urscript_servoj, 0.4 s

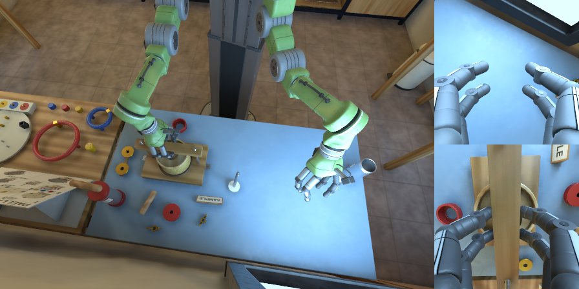R joints -15 8 66 30 58 -130 50, 556 -19 175, -4 18 -98, 97 26 1, 30, tips 18 -23 146, 18 23 146, -18 23 146, -18 -23 146. L joints 37 -13 75 56 43 -107 127, 533 490 240, 48 16 -86, 58 -80 17, 49, tips 18 32 147, 18 -32 147, -18 -32 147, -18 32 147. Torso joints 824. Base. Camera 776 269 909, -37 -16 -91, -39 92 0
servoj([-0.2658, 0.1473, 1.1511, 0.5217, 1.0111, -2.2699, 0.8705]) # right
rq_move(194) # right
set_thumb([0.018, -0.023, 0.146]) # right
set_index([0.018, 0.023, 0.146]) # right
set_middle([-0.018, 0.023, 0.146]) # right
set_ring([-0.018, -0.023, 0.146]) # right
servoj([0.6472, -0.2294, 1.3096, 0.9728, 0.7537, -1.8726, 2.2244]) # left
rq_move(157) # left
set_thumb([0.018, 0.032, 0.147]) # left
set_index([0.018, -0.032, 0.147]) # left
set_middle([-0.018, -0.032, 0.147]) # left
set_ring([-0.018, 0.032, 0.147]) # left
set_torso([0.824])
set_base([0.000, 0.000, 0.0000])

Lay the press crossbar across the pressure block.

servoj([-0.2651, 0.1481, 1.1291, 0.5288, 0.9936, -2.2479, 0.8533]) # right
rq_move(225) # right
set_thumb([0.018, -0.007, 0.140]) # right
set_index([0.018, -0.003, 0.136]) # right
set_middle([-0.018, -0.001, 0.137]) # right
set_ring([-0.018, 0.002, 0.137]) # right
servoj([0.6461, -0.2283, 1.3091, 0.9720, 0.7527, -1.8723, 2.2251]) # left
set_index([0.018, -0.032, 0.146]) # left
set_middle([-0.018, -0.032, 0.146]) # left
set_base([0.000, 0.000, 0.0001])
